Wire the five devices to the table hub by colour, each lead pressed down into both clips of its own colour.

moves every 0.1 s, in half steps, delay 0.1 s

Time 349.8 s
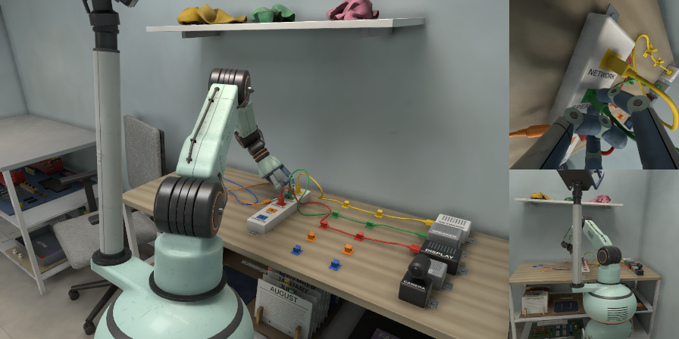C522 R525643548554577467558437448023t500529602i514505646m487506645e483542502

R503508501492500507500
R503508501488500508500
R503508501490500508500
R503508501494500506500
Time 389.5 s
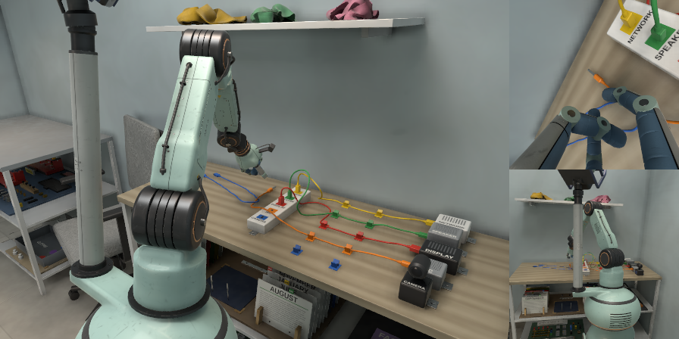C522 R501629563537576554457566438031t500528603i518511647m482510647e473517470

R504568518
R507554513
R505534507
hold
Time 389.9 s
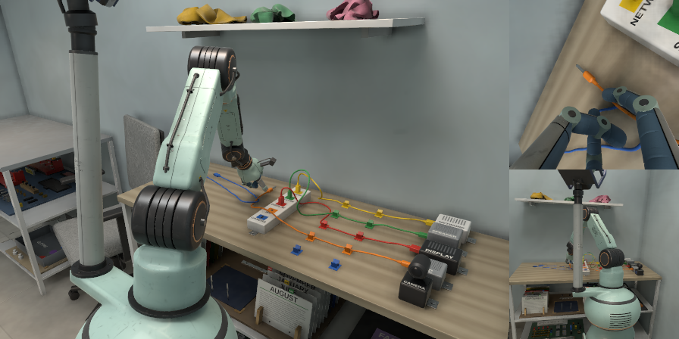C522 R502643567535577553458564436031t500528603i518511647m482510647e474526480

hold
hold
R510508511498500501500
R519516523
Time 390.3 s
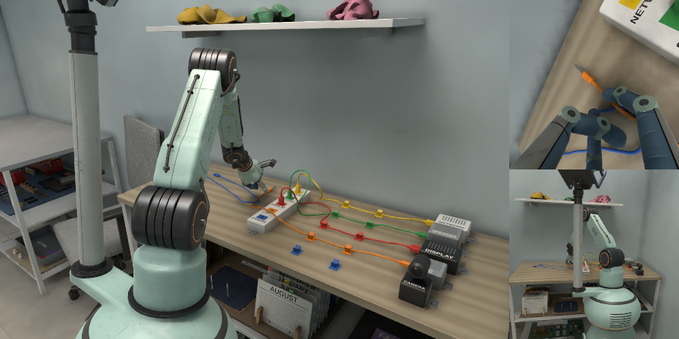C522 R502644567535577553458564436031t500528603i518511647m482510647e475527480

R520520527497502503500
R519516523
R510508511498500501500
R503502503
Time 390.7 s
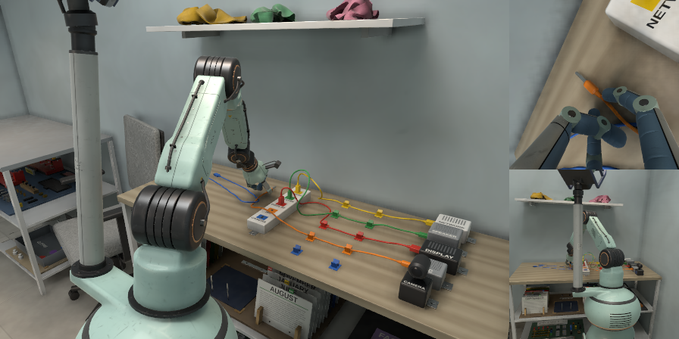C522 R506647572535578551456562435031t500528603i518511647m482510647e477532484

hold
hold
R506500504492498503500
R513498512486494507500
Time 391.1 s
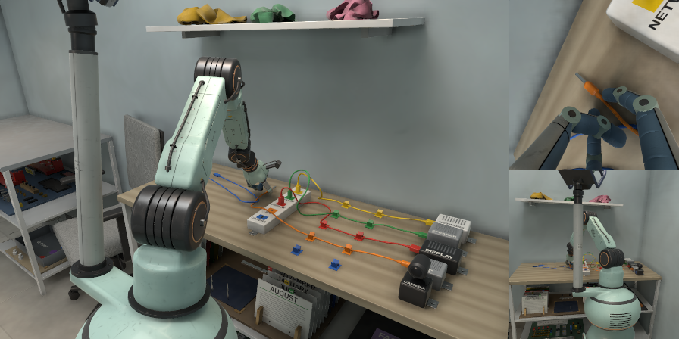C522 R506647572534579551456561434031t500528603i518511647m482511647e477533484

R515498518484490510500
R514502521486490509500
R512510521488492508500
R510518518492494507500
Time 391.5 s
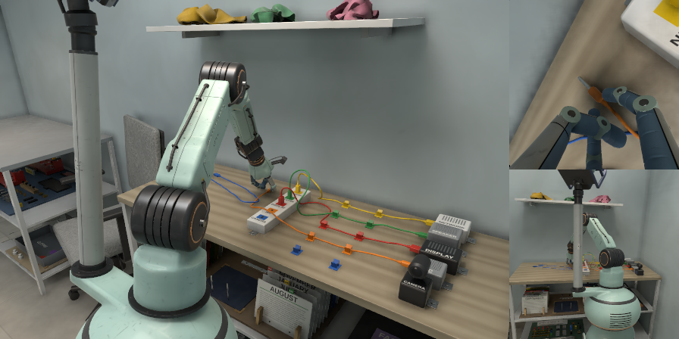C522 R509648576526586544457551425031t500528603i518511647m482510647e480536486

R507524513
R504520505
R501508502
hold
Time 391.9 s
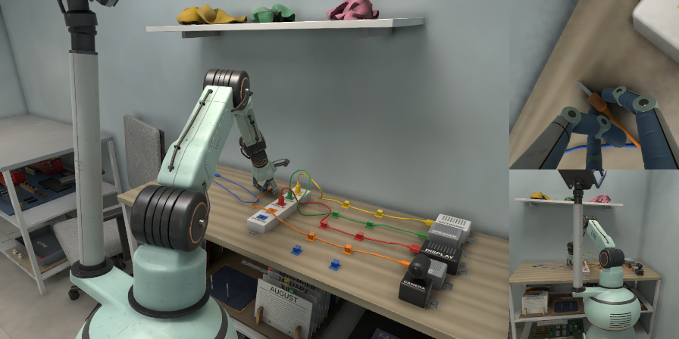C522 R510652579523588542457548423030t500528603i518510646m482510646e482540488

Rm500501501
Rm502500501
Ri482490493m517491494
Rm521489487
Rm518490488
Ri488499496m516496490
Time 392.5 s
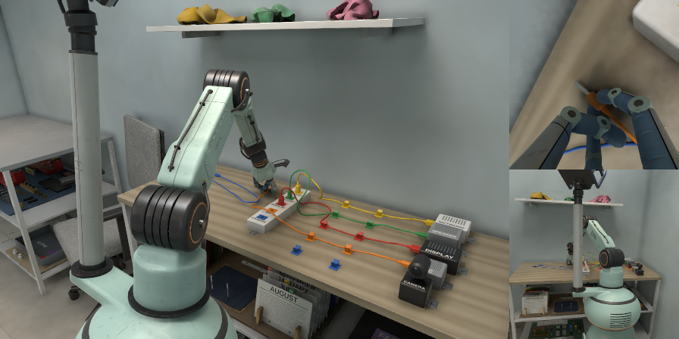C522 R510652579523588542457548423020t500528603i513504645m488504645e482541489

Ri487502496m514499493
Ri486502495
Rt500500499i486500494
Rm513498493
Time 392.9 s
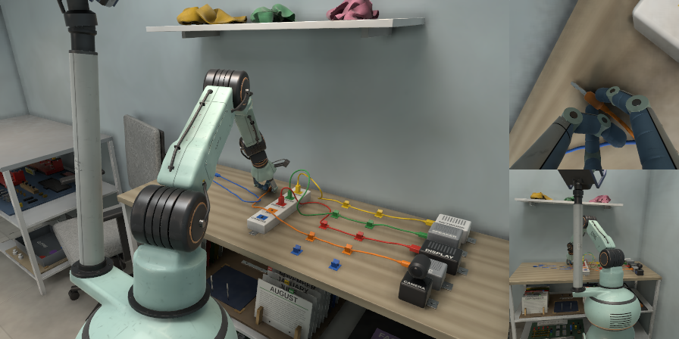C522 R510652579523588542457548423020t500528603i514503646m489503643e482541489

hold
hold
R500498500
R500486500
R500472500
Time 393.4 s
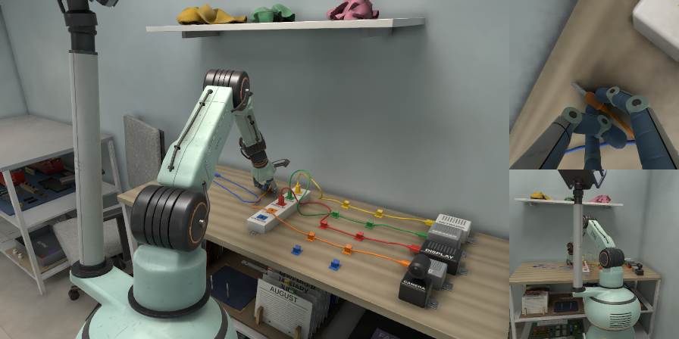C522 R510652579523588542457548423020t500528602i513503646m488503643e482541489

R500466500
R500468500
R500480500
hold
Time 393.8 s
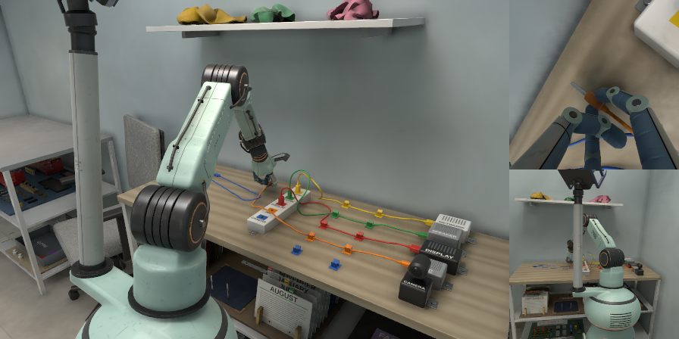C522 R510645579523588542458548423020t500528602i513503646m488503643e481537486

hold
hold
Ri481494488m520492487
Ri480493487m521492485
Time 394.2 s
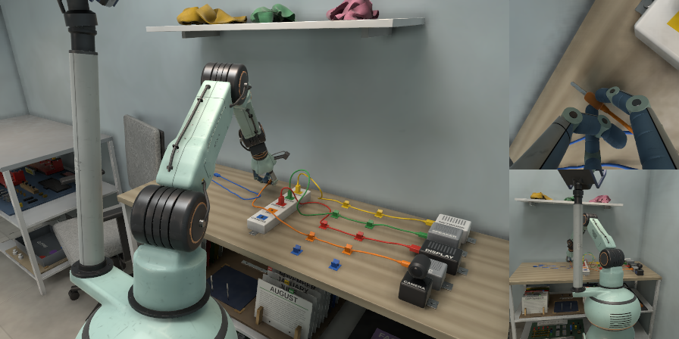C522 R510644579523588542457548423020t500528602i513503646m488503643e481536486

Ri481495489
Ri481499490m520496487
Rm520497488
Ri481500491
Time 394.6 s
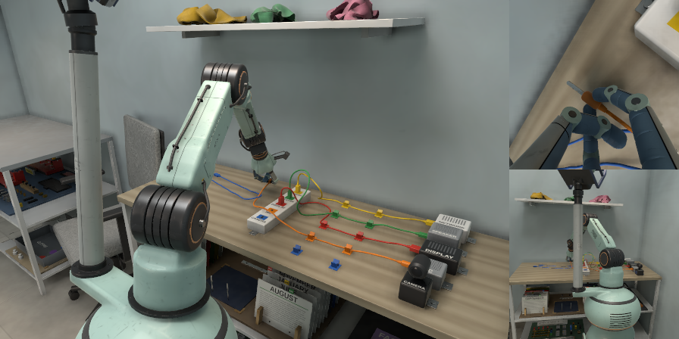C522 R510644579523588542457548423019t500528602i513499644m489499642e481536486

hold
hold
hold
R496488501497490492500
R492478503495478485500
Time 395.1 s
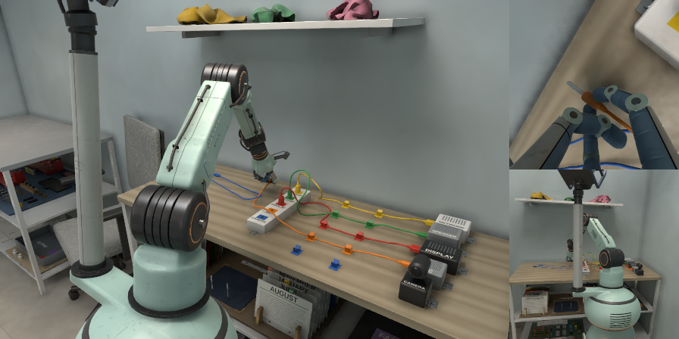C522 R510644579524588542459548423019t500528602i513499644m489499642e481536486

R490482501489468476500
R492490501487460470500
R490496501486456467500
R490500501486454467500
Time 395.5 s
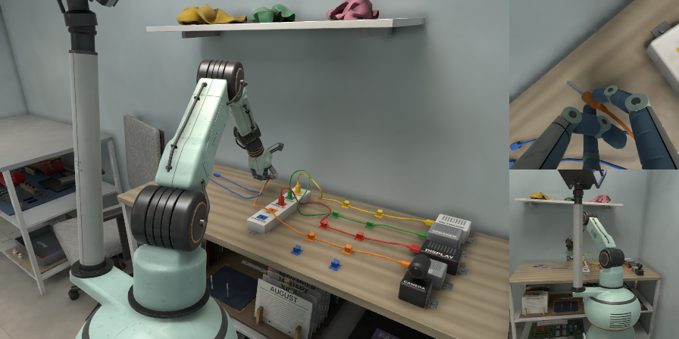C522 R509641579529586542490547412019t500528602i513499644m489499642e478534485

R492500501486454467500
R492500501484456467500
R490502501484456467500
R492502503484456467500
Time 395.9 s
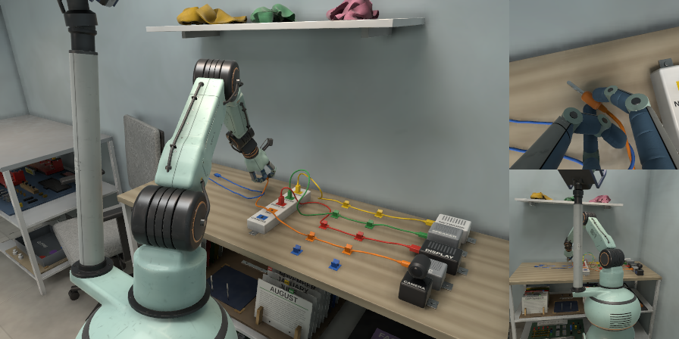C522 R507641579536582544532534411019t500528602i513499644m489499642e476534486

R492502501484456467500
R492504501484456467500
R492502501484456466500
R494502500484456466500
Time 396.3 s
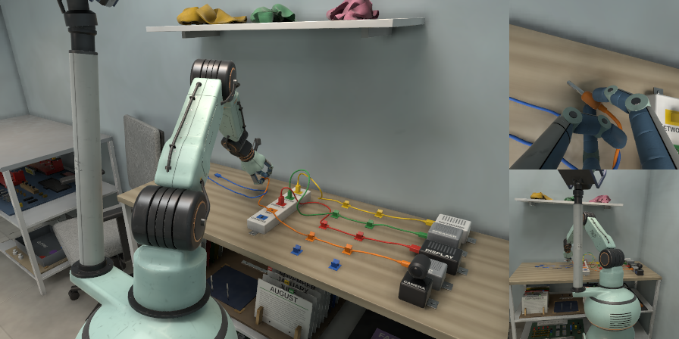C522 R505641580540578547566511426019t500528602i513499644m489499642e474534486

R494504500484456467500
R494504500484456467500
R494502500484456467500
R492502501484456467500
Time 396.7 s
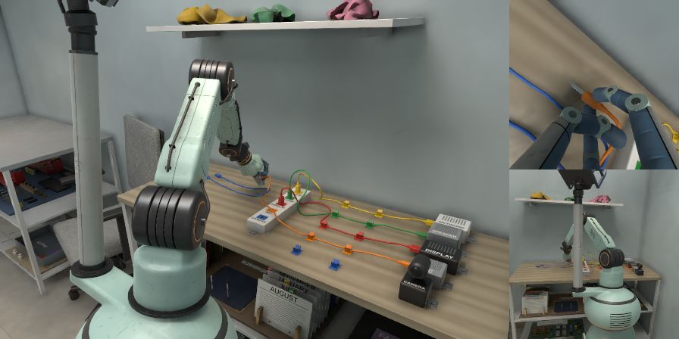C522 R504642580543574552586483453019t500528602i513499644m489499642e473534487

R492502501486456467500
R494502500486456467500
R496502499486456467500
R496502499485456465500
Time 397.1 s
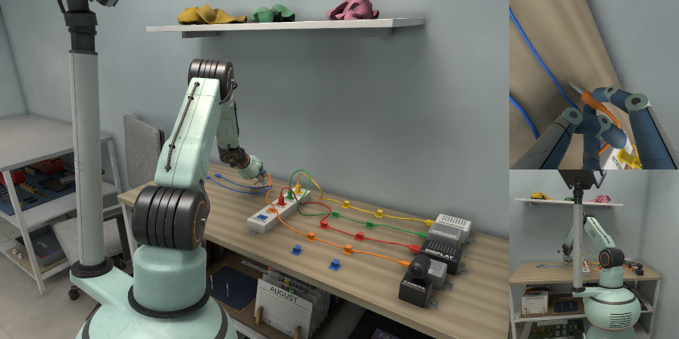C522 R502642580542569559589457486019t500528602i513499644m489499642e473534487

R494502500485456465500
R494502500485456465500
R493502498486456467500
R493502498486456467500
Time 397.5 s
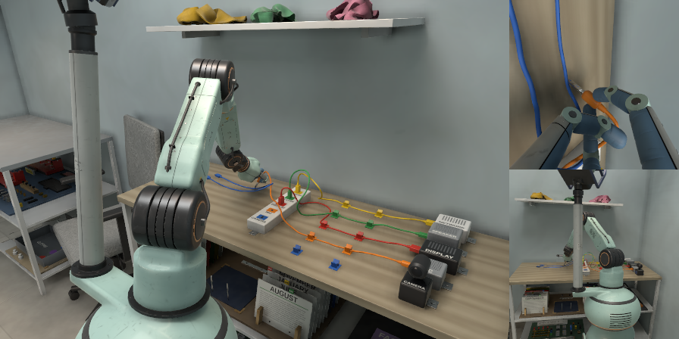C522 R501643580539565566573435521019t500528602i513499644m489499642e473534486

R496502499488456466500
R496502499488456466500
R496502499488456466500
R496502499490456465500
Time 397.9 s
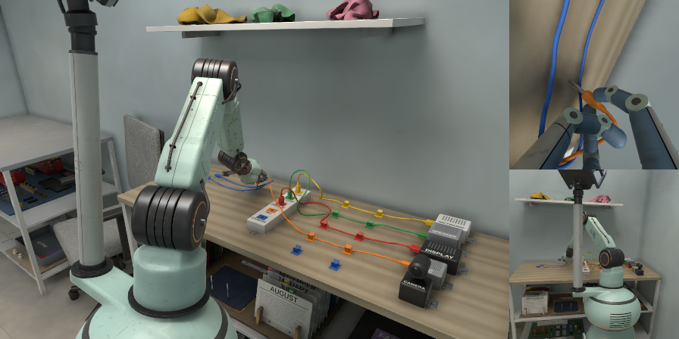C522 R499643580532562572542423548019t500528602i513499644m489499642e475534486

R496502499492454465500
R494502500492454465500
R494502500492456465500
R494502500492456465500
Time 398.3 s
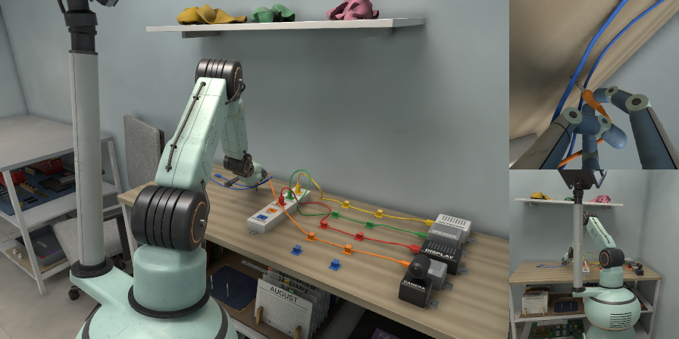C522 R498643580523559577501420561019t500528602i513501644m489497641e478534485

R496502499494454464500
R496502499494454464500
R494502500496454465500
R494500502496454465500
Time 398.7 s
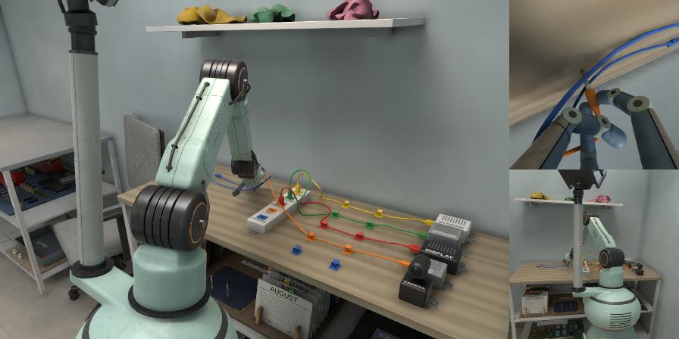C522 R496644580512558581459429557020t500528602i511505645m490492639e481534484

R494502500496456465500
R496502499498456465500
R495502498500454464500
R495500498500454464500
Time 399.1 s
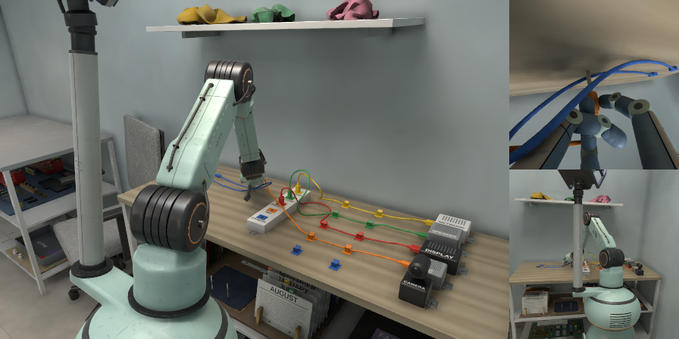C522 R495644580499558582425446538020t500528602i507510644m506488628e484535484

R496500499500454464500
R494500500502454463500
R494500500502454463500
R492500503503454465500
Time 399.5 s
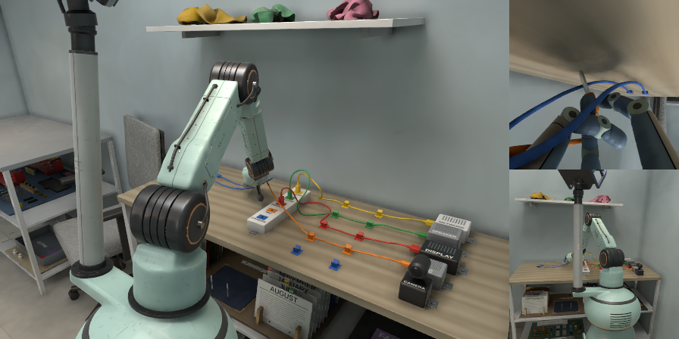C522 R494644579488559580405469508020t500528602i507509644m508488626e487536483

R493500505503454465500
R492500507503456465500
R493500509500470477500
hold
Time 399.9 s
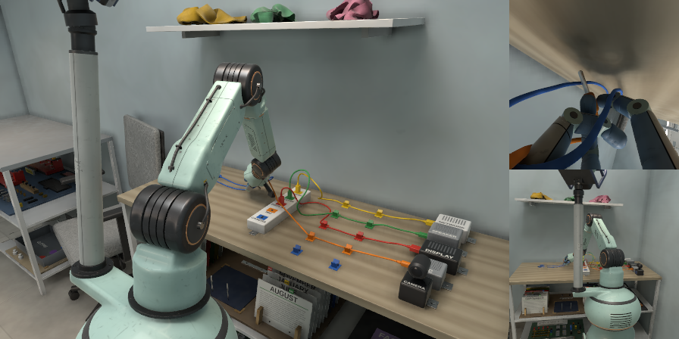C522 R493644578479560577403494478020t500528602i507508644m509487626e489536483

R491498512
hold
R491498512495494498500
R491498510497480486500
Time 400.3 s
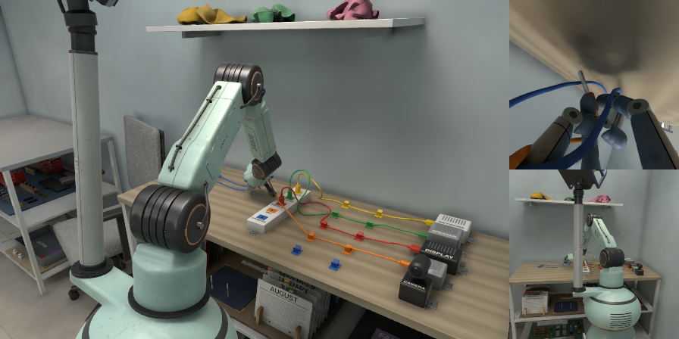C522 R493644578478560577403495477021t500528602i507508644m509487625e489537483

R489500510498460471500
R487500511499452462500
R485498512501450461500
R486500507499448460500
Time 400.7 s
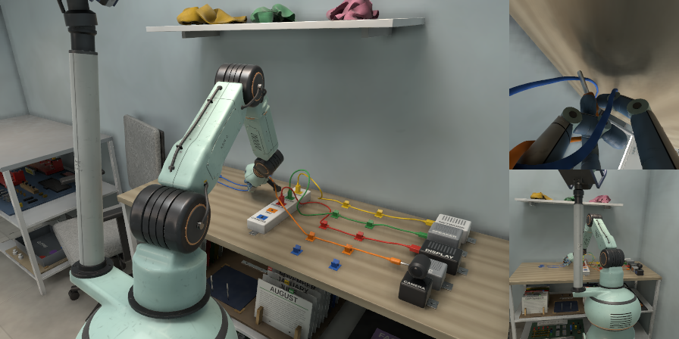C522 R491644579472562573413515454020t500528602i507508644m509488626e490537483

R492500496501450461500
R494498496504450463500
R492500496504450463500
R491502499504452464500
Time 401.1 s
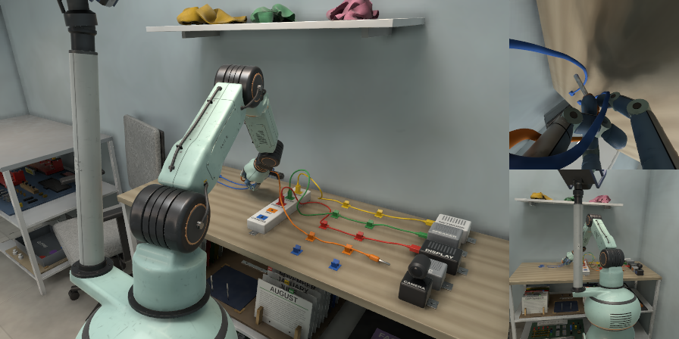C522 R489644578466570563443538427019t500528602i507508644m508489626e490538483

R493500498505454466500
R492500496504454464500
R492500496504454464500
R491500499503454467500
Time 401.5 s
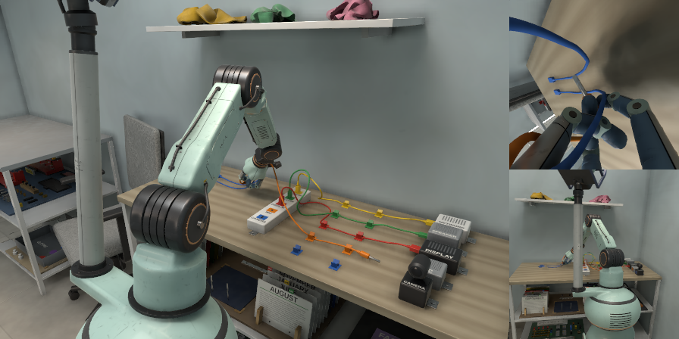C522 R488644578465577554484551416019t500528602i507508644m508489627e489538484

R491500499503454467500
R490500497503452467500
R493500498503454467500
R490504497502458470500
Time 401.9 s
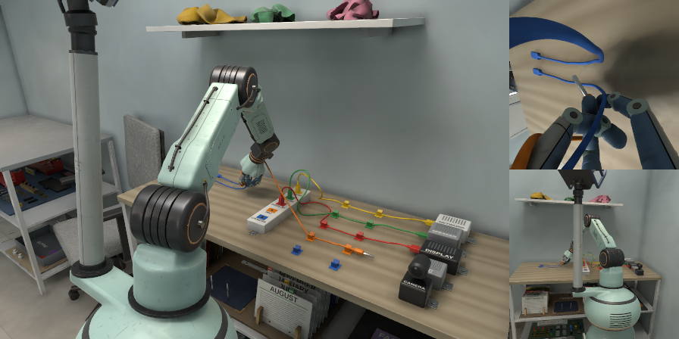C522 R486645577468584544527553420019t500528602i507508644m508489627e486538485

R485508499501464474500
R484516502498476482500
R484524503
R486530503
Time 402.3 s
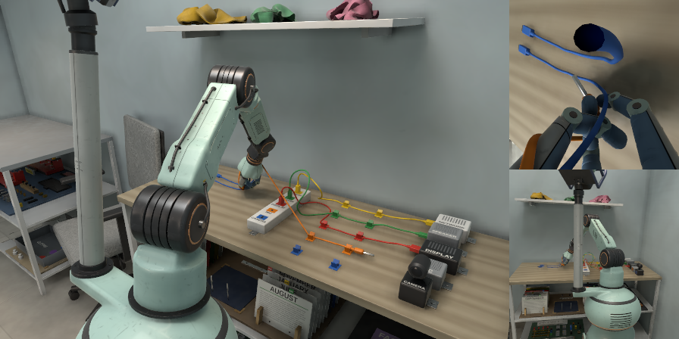C522 R485648575471586542549551430019t500528602i507508644m508489627e485538486

R490532501
R494522502
hold
hold
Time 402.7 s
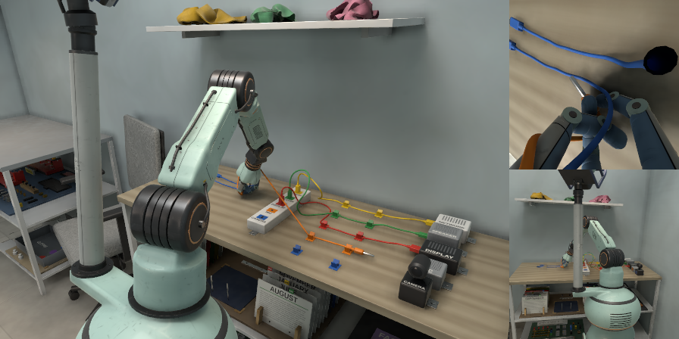C522 R484653576471587541551550430018t500528602i507506643m508490627e485541488

R496504501495498498500m501503501
R498500501
hold
Ri519508507m491508511
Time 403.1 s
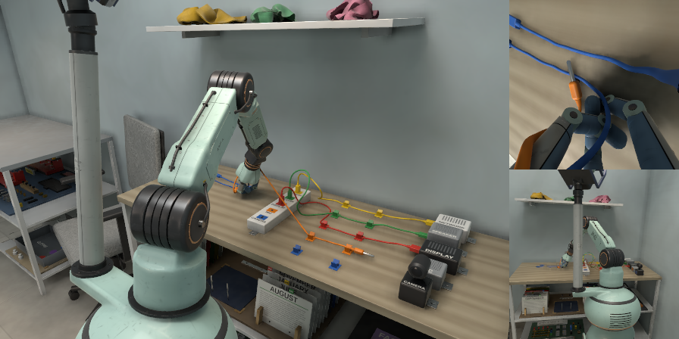C522 R483653576472587539552548429013t500528602i500503639m509493628e484542488

Rm482513515
Ri517507506m481513515
Ri521508506m482512511
Ri523510506m485509506
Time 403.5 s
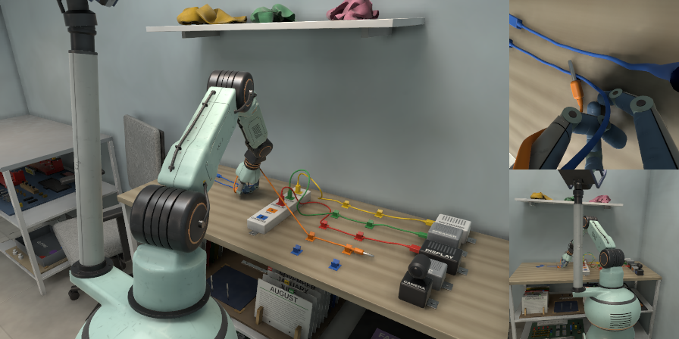C522 R483653576472588539552548429018t500528602i513507644m493504643e484541488

Ri524513507
R500508500i522517505m486509502
Ri517520505m483511503
Ri511523504m482512503
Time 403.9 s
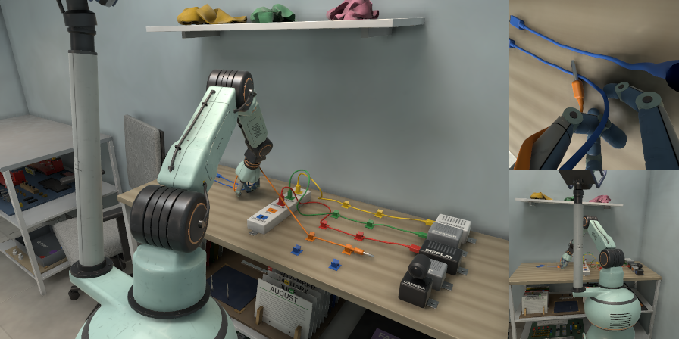C522 R483652576472587540552549430035t500528602i525509646m481510645e484541488

Ri504523504m485512504
Ri499523503m490510504
Ri495520502m498507504
hold
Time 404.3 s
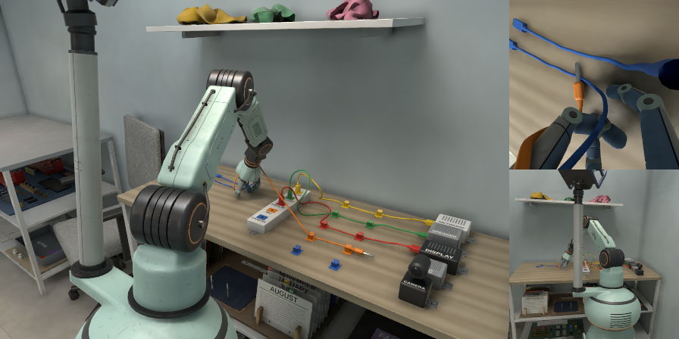C522 R483651576472587540552549430041t500528602i524513648m473514647e484541488

R496514495
R497498497
R500482494
R506468487i500486496m500502500
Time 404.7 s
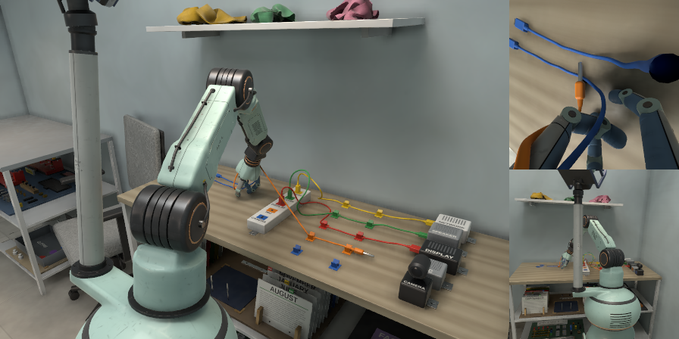C522 R483649576472587540552548429045t500528602i519524649m473518650e484540487

R511462483i501478496
R513468483i500484497
R509484488i500499500
hold
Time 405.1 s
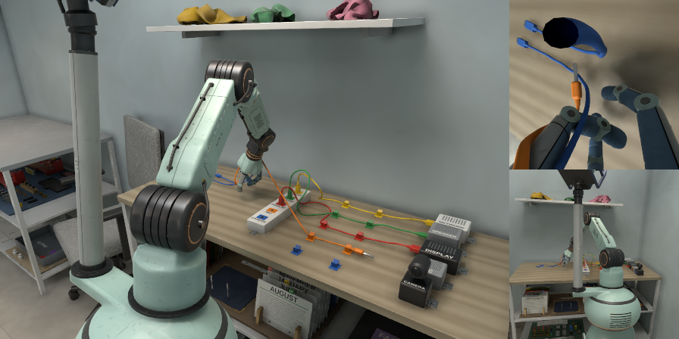C522 R485642573472588539552548429039t500528602i520508646m474519649e484535483

R501500497
Ri500502500
hold
hold
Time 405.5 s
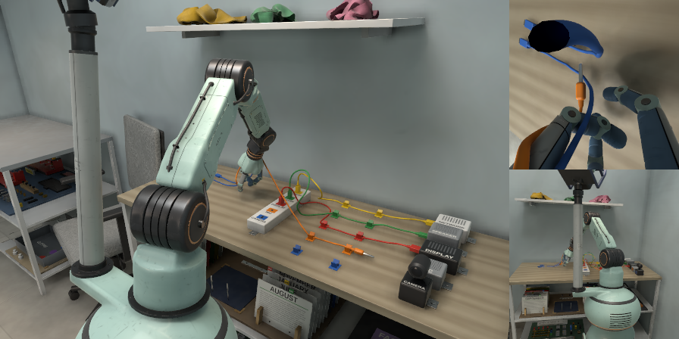C522 R486642572472588539552548429040t500528602i520511646m474519649e484534483

R501498497
hold
R501498497
hold
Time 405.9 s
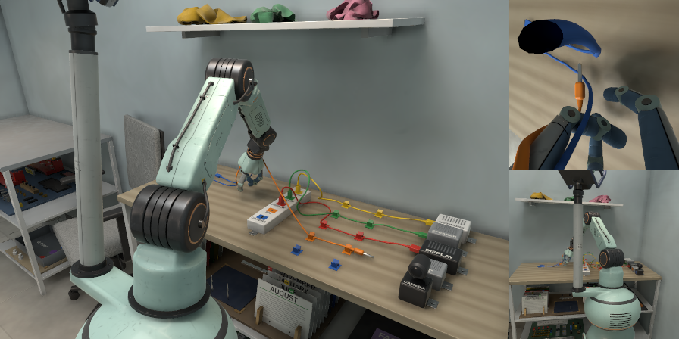C522 R486642572472588539552548429040t500528602i520512646m474519649e484534483

hold
hold
R497500499499504503500
R493498498498514507500
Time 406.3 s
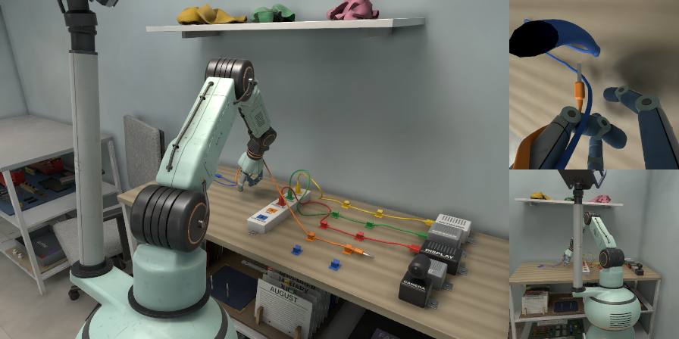C522 R486642572472588539551548429040t500528602i520512646m474519649e484533482

R490498497497518510500
R490498495498520511500
R490498495496520514500
R490498495496520512500
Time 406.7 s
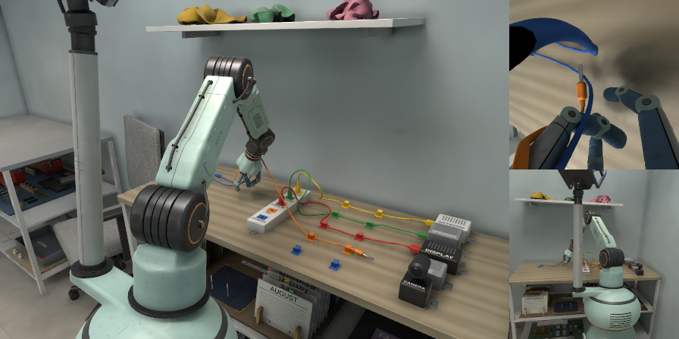C522 R484642571470586541537550422040t500528602i520512646m474519649e484532482

R490498495496522512500
R490498495496522514500
R490498495496522514500
R490500497496522514500
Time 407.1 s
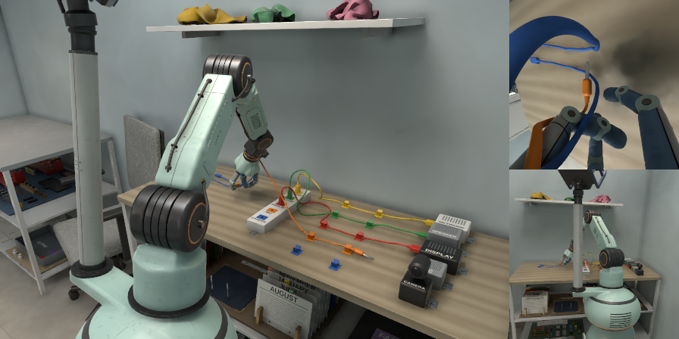C522 R482641570469584543518550415040t500528602i520512646m474519649e483531481

R490498497495522515500
R490498497495522515500
R490498495495522517500
R488498496495524517500
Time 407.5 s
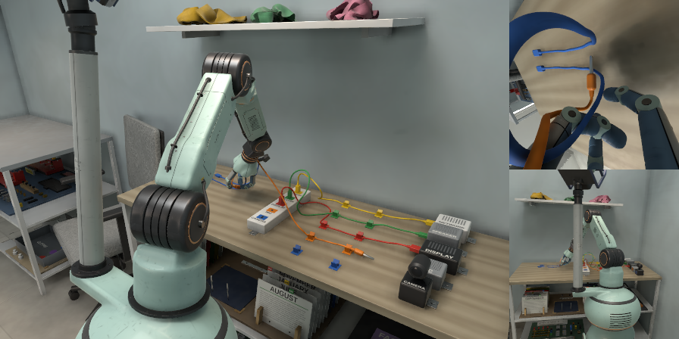C522 R479641569467583546498548412040t500528602i520512646m474519649e483530480

R490498497495524517500
R490498497495522517500
R490498497493522517500
R489498498494524519500
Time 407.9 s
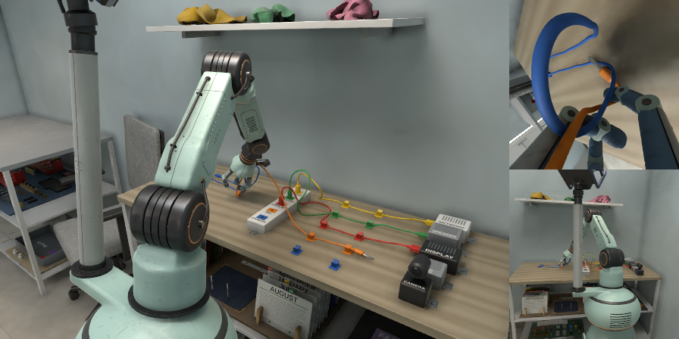C522 R477640568465580549477543413040t500528602i520512646m474519649e483529479

R489498498494524519500
R489498498492524520500
R489498498492524520500
R489498500492526520500
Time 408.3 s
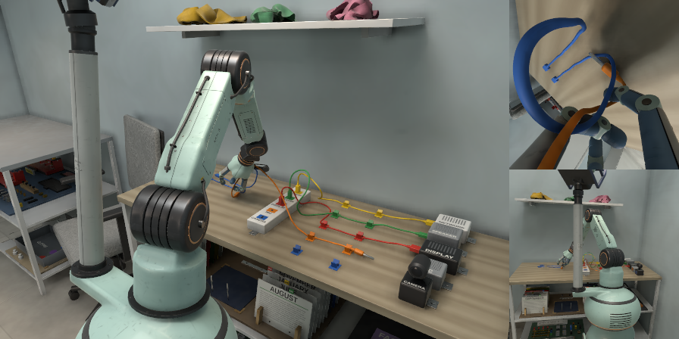C522 R474640568462577551455533417040t500528602i520512646m474519649e483529479

R489498500493526522500
R489498500493526522500
R491498499491526522500
R491498499492526524500
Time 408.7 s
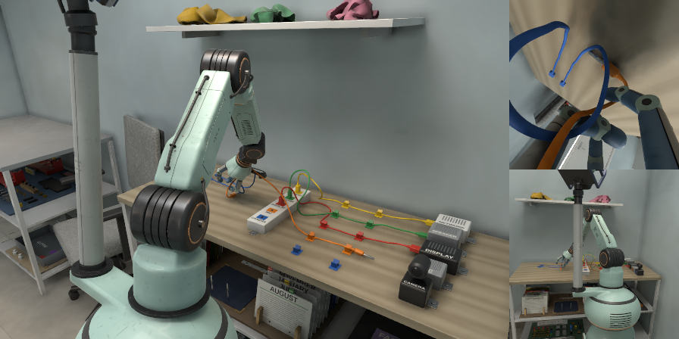C522 R472639568461574554435519427040t500528602i520512646m474519649e482528479

R489498500492526524500
R490498501492524524500
R490498501492524524500
R492498501490526525500
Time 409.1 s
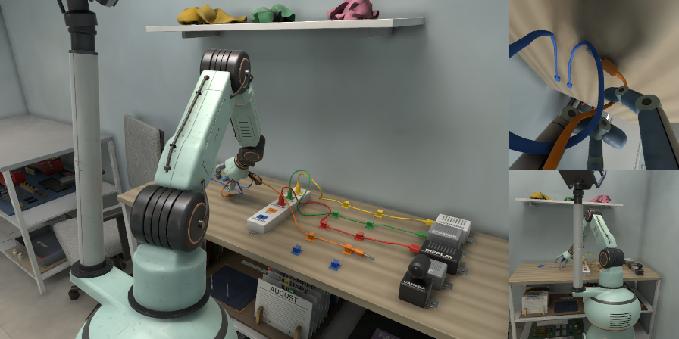C522 R470639568458571557420501440040t500528602i520512646m474519649e482528479

R492498501490524525500
R491498503490524525500
R492498503490524525500
R492498503490522525500
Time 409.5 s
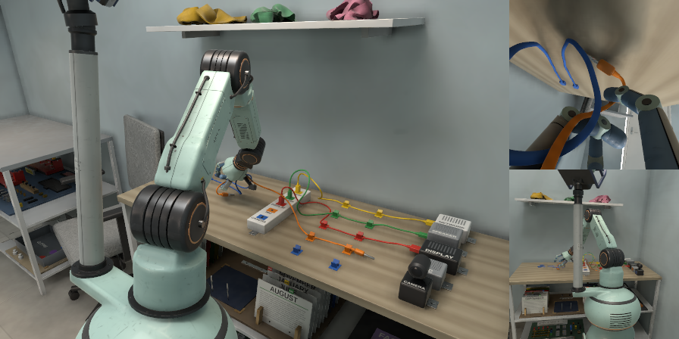C522 R468638569456567560412481457040t500528602i520512646m474519649e482528479

R492498503490522525500
R493498505490524527500
R493498505490524527500
R494500502493514517500
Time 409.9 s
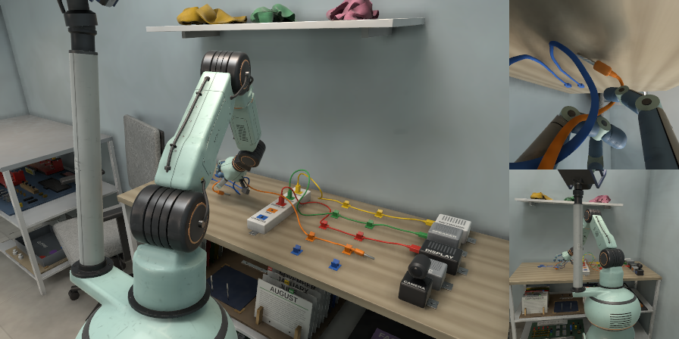C522 R466638569454563563412460476040t500528602i520512646m474519649e482529480

hold
R500500500499502503500
hold
hold
